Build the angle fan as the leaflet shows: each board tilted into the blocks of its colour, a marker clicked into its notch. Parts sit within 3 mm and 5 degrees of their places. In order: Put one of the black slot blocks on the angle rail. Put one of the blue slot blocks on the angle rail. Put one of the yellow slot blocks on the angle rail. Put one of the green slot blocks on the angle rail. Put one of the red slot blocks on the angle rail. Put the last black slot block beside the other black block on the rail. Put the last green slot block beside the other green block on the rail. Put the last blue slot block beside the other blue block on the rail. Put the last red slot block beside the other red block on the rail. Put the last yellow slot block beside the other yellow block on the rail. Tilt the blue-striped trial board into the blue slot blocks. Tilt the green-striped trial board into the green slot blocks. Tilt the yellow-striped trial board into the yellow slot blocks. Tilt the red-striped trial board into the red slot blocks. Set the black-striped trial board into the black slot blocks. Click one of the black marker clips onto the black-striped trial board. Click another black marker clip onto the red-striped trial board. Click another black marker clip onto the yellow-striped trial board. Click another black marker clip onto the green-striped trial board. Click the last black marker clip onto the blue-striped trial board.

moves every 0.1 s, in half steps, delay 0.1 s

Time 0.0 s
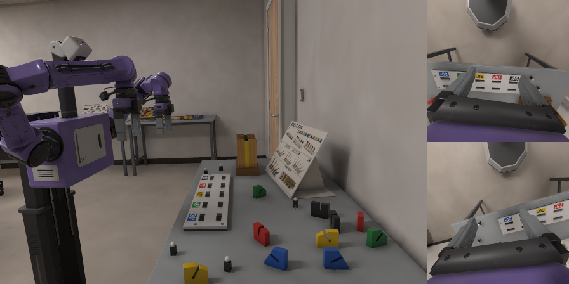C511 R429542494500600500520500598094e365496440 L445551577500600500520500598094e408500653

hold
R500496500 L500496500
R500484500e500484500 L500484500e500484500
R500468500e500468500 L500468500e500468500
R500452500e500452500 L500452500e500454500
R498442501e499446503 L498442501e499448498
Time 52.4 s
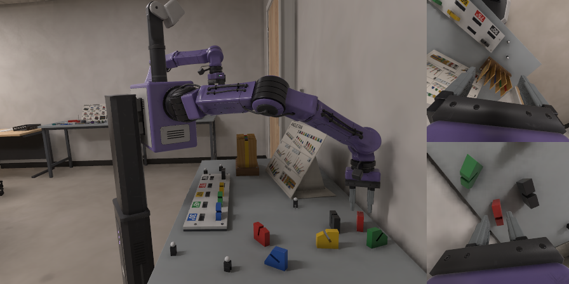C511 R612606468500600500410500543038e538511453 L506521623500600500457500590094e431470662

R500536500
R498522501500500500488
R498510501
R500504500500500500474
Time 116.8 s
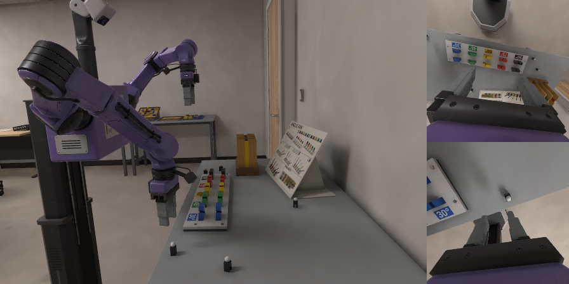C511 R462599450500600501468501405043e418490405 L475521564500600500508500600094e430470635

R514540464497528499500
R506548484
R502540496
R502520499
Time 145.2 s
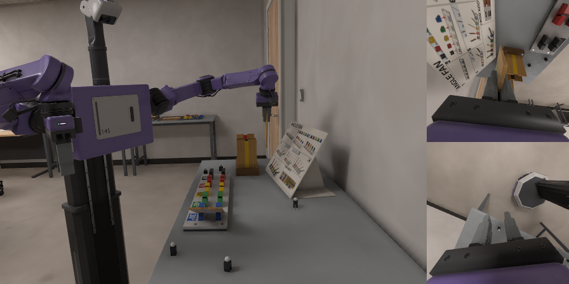C511 R411548417500600500443500582030e329510417 L560545589504591541401497516009e494501622

L427512358520566532500
L427516358520562532500
L426516359518560534500
L426518359519556535500e527474387
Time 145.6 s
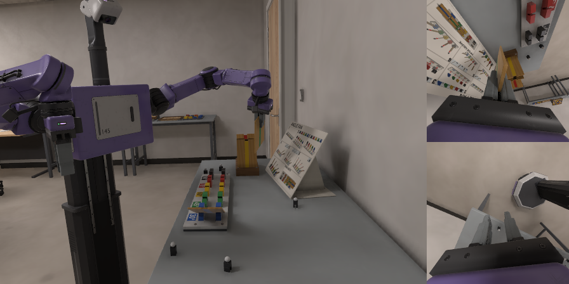C511 R411548417500600500443500582030e329510417 L548548564505586551418474552009e499493608

L426520359518554536500
L424524361517552535500
L422526362517550535500
L419530364517548535500
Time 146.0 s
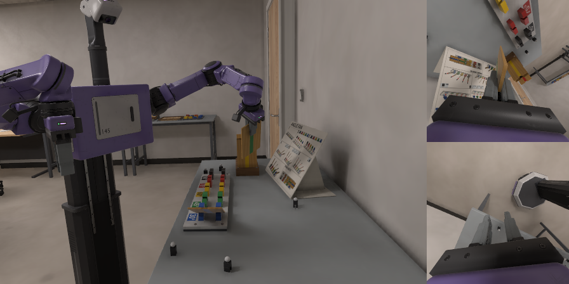C511 R411548417500600500443500582030e329510417 L535551539505580559447452570009e503489586

L416534366517544535500
L412542371515542533500
L409548378514540534500
L405558386511536531500
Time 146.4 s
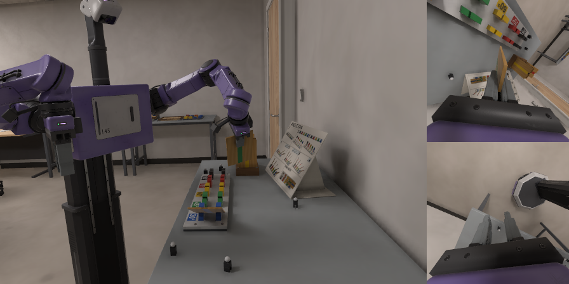C511 R411548417500600500443500582030e329510417 L520558515506575566479436574009e501489560

L402564392511530526500
L399572402508522519500
L400574411505514514500
L414570435501508509500
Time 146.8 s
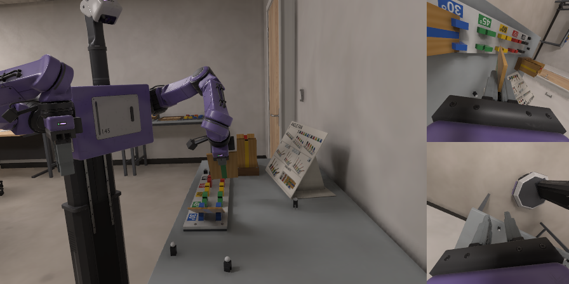C511 R411548417500600500443500582030e329510417 L503569496507571570502429571009e493498538

L437562461
L467554498499502503500
L488548525
L500532529
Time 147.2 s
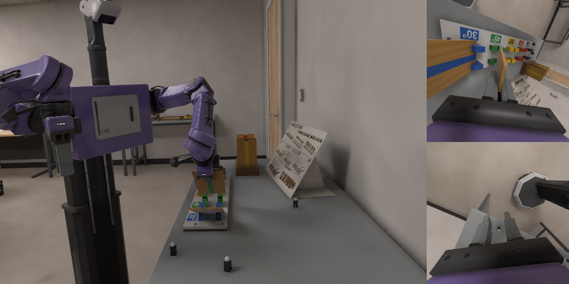C511 R411548417500600500443500582030e329510417 L492580490507570571506429570009e487507528

hold
hold
hold
hold
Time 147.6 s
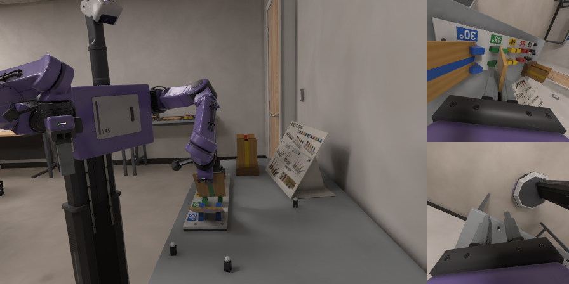C511 R411548417500600500443500582030e329511417 L493583493506571570506429570009e490509531

hold
L497504502
L495510503
L495512506
